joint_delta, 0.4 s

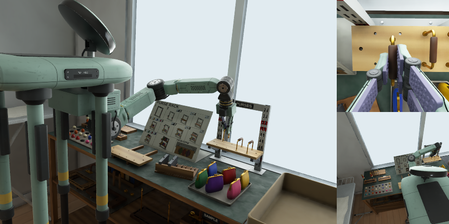R joints -3 112 84 84 88 96 -81, 714 -363 989, 33 0 -94, 0 -100 -1, 10. Torso joints 599. Base. Camera -483 -876 1354, 78 58 -23, 61 -79 6

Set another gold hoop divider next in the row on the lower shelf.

R525494514467513489512490
